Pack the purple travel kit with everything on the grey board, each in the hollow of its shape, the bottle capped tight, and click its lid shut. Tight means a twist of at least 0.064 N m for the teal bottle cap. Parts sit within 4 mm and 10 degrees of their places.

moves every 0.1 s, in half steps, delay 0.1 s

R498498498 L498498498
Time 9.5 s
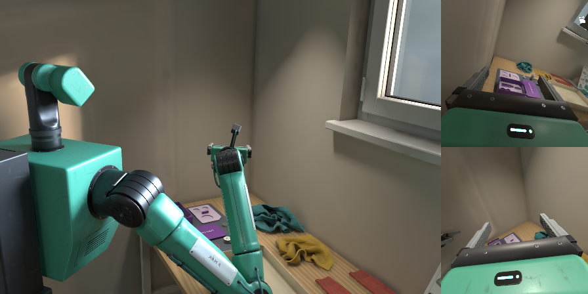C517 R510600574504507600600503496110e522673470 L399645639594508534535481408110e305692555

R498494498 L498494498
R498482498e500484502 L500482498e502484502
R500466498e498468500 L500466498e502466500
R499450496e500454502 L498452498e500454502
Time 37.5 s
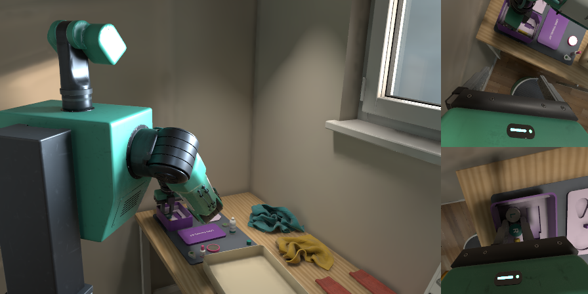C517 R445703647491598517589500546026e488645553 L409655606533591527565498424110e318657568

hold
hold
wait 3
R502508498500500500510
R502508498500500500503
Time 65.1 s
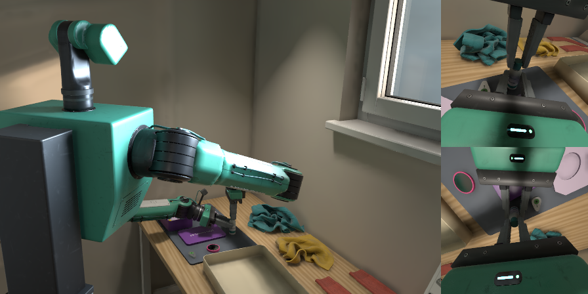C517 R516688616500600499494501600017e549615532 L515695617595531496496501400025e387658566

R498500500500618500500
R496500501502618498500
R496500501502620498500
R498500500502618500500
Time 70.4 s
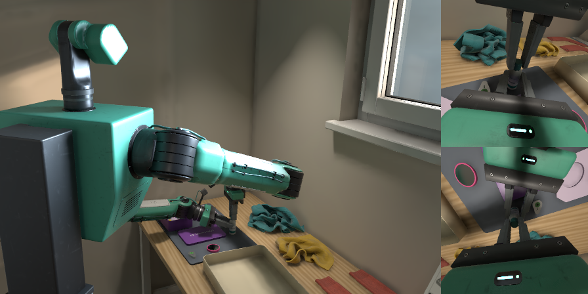C517 R516689616500600500470500596017e550614532 L515695617595531496496501400025e387658566

hold
R498498498500506500500
R498498498500534500490
R498498500500564500500
R498498500500590500500
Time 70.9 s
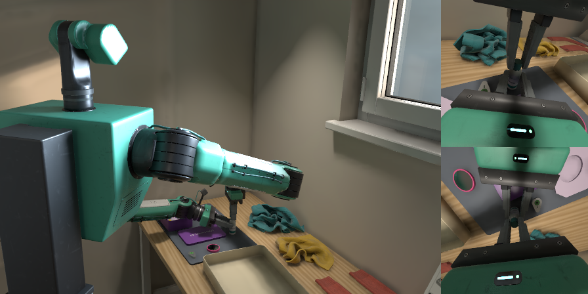C517 R516689616500600500486501599017e549614532 L515695617595531496496501400025e387658566

R498498500500604500500
R498498500502608498500
R498498500502610498500
R496498501502608500500
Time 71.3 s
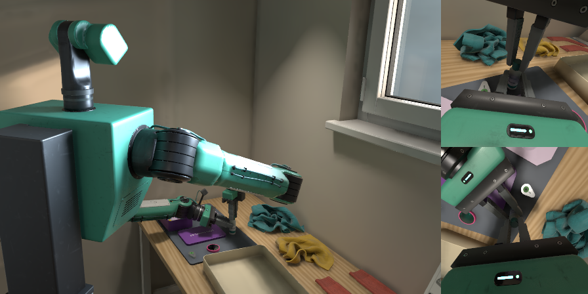C517 R516689616501600499556500583017e549617531 L515695617595531496496501400025e388658566

R498498500502610500500
R498498500500610500500
R498498500500608500500
R498498500502610498500
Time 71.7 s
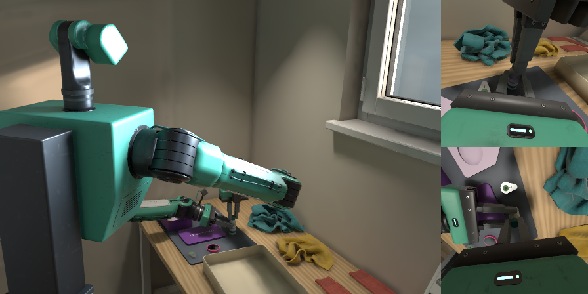C517 R516689616500600499598500520017e548621530 L515695617595531496496501400025e388658566

R498498500502612498500
R498498500502610500500
R498498500500608500500
R498496502500610500500
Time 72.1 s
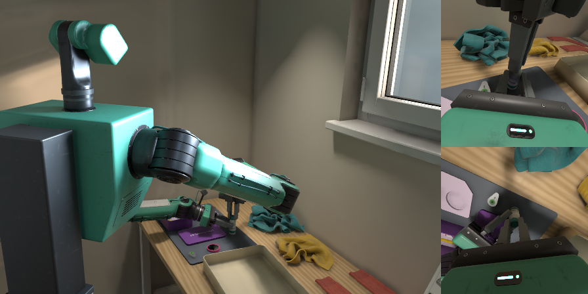C517 R516689616500600500583500444017e546625529 L515695617595531496496501400025e388658566

R498498502502610498500e482528499
R498498500502610498500
R498496500502610500500
R500496500500610500500
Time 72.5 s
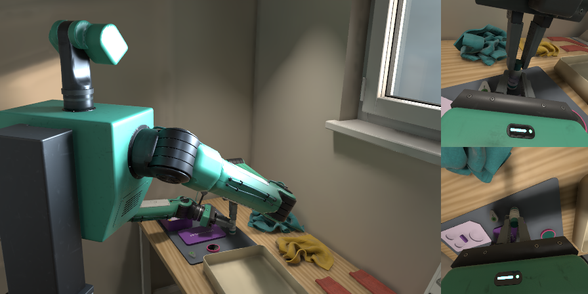C517 R516689616500600500518500402017e543630527 L515695617595531496496501400025e388658566

R498496502500608500500
R498496502500596500500
R498496500502576500500
R500496500502544498500
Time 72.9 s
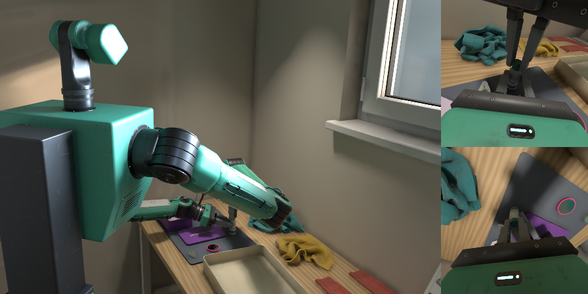C517 R516689616500600500449500414017e540635527 L515695617595531496496501400025e388658566

hold
R498496500500502500500
hold
hold
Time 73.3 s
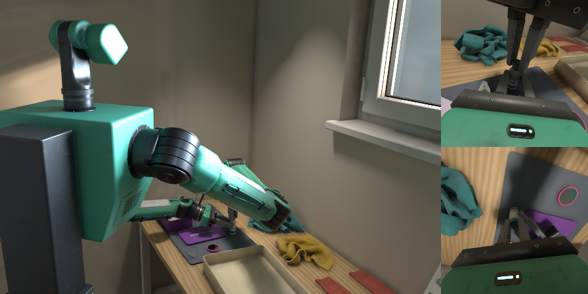C517 R516689616500600500438500421017e539636526 L515695617595531496496501400025e388658566

hold
R498496500502500500510
R498496500502500500509
hold
hold
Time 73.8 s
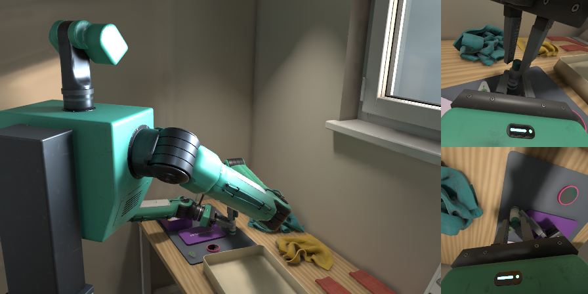C517 R516689616500600500438500422026e539636526 L515695616595531496495501400025e388658566

R498498500500494498500
R498498500500466498500
R498498498500434500500
R497498496498410500500
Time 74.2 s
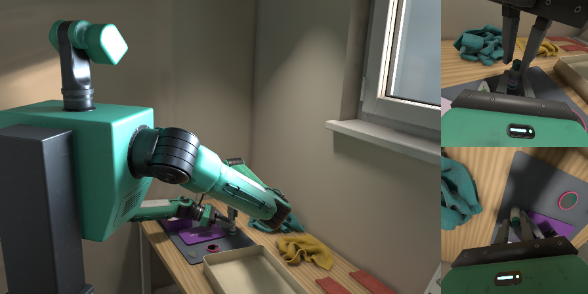C517 R516689617501600500451501413026e540635527 L515695616595531496495501400025e388658566

R498498498500398500500
R498496500500392500500
R498498498500392500500
R498496498500392500500
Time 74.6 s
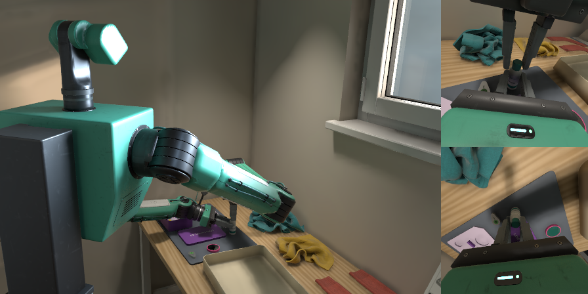C517 R516689617500600500522500402026e543631528 L515695616595531496495501400025e388658566

R498498498500390500500
R498498498500392500500
R498498498500390500500
R498496498500390500500
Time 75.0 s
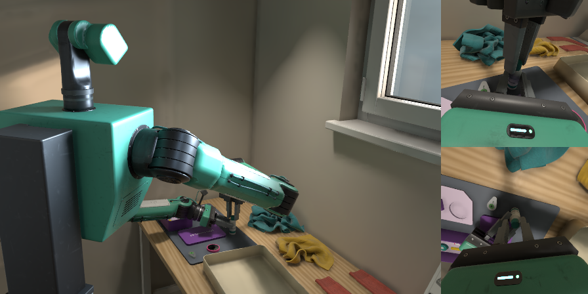C517 R516689616500600500585500447026e545626529 L515695616595531496495501400025e388658566

R498496498500390500500
R498498498500390500500
R498498498500390500500
R498498498500390500500
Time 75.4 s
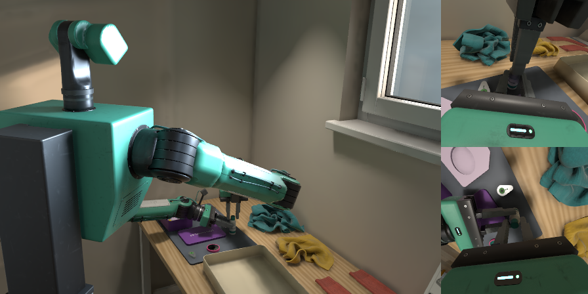C517 R516689616500600500597500524026e547621530 L515695616595531496495501400025e388658566

R498498498500392500500
R498498498500392500500
R498498498500392500500
R498496498500390500500
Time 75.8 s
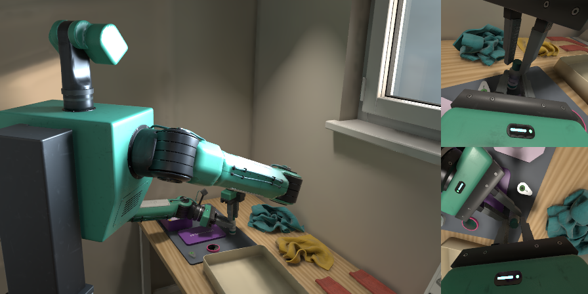C517 R516689616501600500552500585026e548618531 L515695616595531496495501400025e388658566

R498496498498392500500
R498498498498406500500
R498498498500426500500
R498498498500456500500
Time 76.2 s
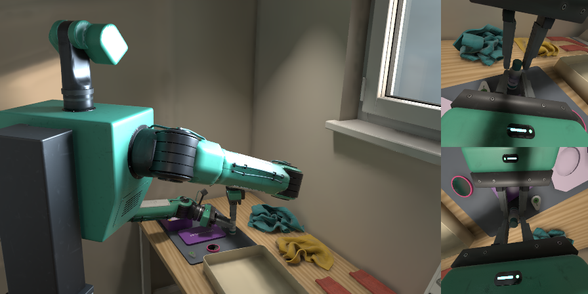C517 R516689616501600499483501599026e549614532 L515695616595531496495501400025e388658566

R498498498500484500485
R498498498500498500500
hold
hold
R498498500500506500500
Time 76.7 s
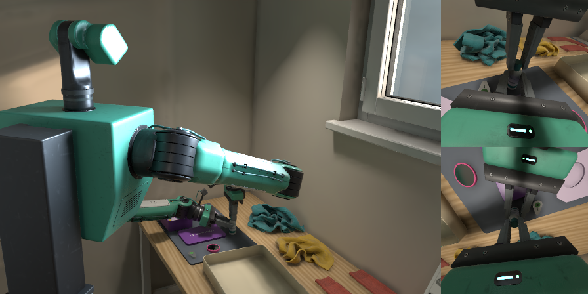C517 R516689616501600500470501596017e549614532 L515695617595531496496501400025e387658566

R498498500500534500490
R498498500502564500500
R498498500502590500500
R498498500502604500500
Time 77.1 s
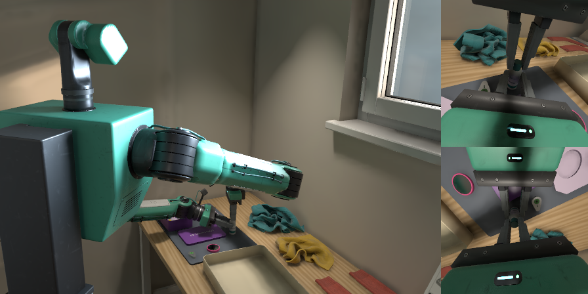C517 R516689616500600499493501600017e549615532 L515695617595531496496501400025e388658566

R498498500500608500500
R498498500500612500500
R498498500502612498500
R498498500502610498500
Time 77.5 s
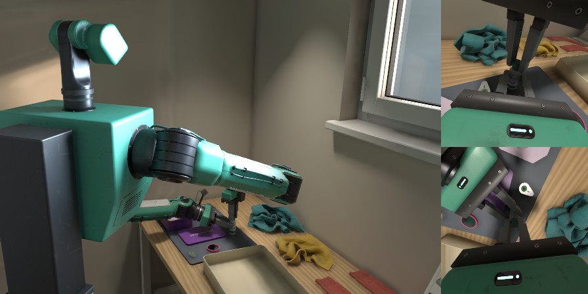C517 R516689616500600499564501577017e548618531 L515695617595531496496501400025e388658566

R498498500502610500500
R498498500500610500500
R498496500500610498500e486526498
R498496500502610498500
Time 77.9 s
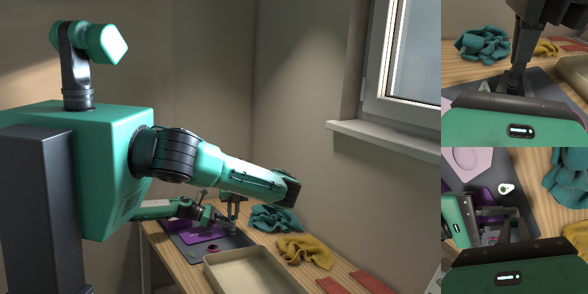C517 R516689616500600499600500509017e547621530 L515695617595531496496501400025e388658566

R498496500502612498500
R498496500500612500500
R498496500500610500500
R498496502502610498500
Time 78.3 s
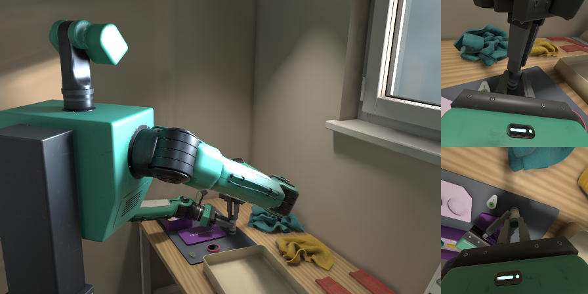C517 R516689616500600499577500436017e545626528 L515695617595531496496501400025e388658566

R498496502502610498500
R498496500500612500500
R500496500500612500500
R498496500502610500500
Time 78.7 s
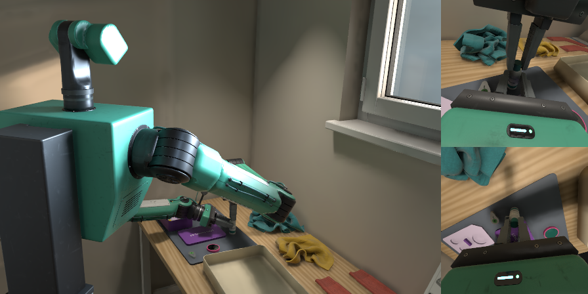C517 R516689616500600500510500400017e543631527 L515695617595531496495501400025e388658566

R496496503502596500500
R496496503500576500500
R498496502500546500500
R500496502502520500500
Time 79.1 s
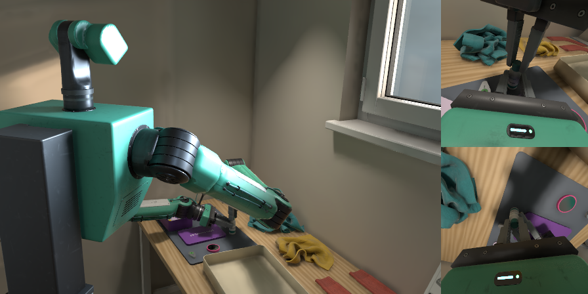C517 R516689616500600499446499416017e540635527 L515695617595532496495501400025e388658566

hold
hold
R498496500502502498510
R498496500502502498509
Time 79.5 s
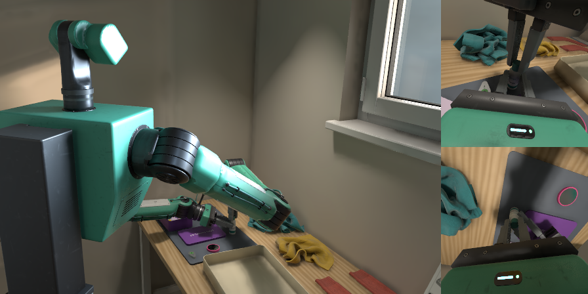C517 R516689616500600500439500421017e539636526 L515695617595532496495501400025e388658566

R498498500
R498498500500500500500
R498496498
R498482498
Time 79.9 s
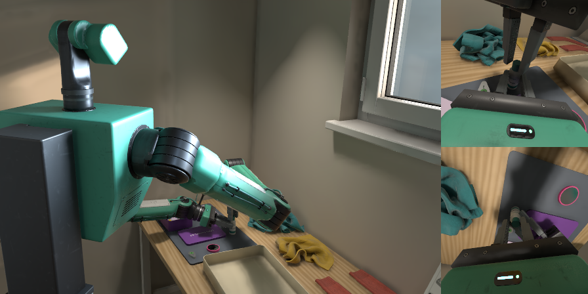C517 R516689616501600500438500421026e539636526 L515695616595531496495501400025e388658566

R501466496
R514446489504500499500
R533438478510500498500
R559444463518500499500
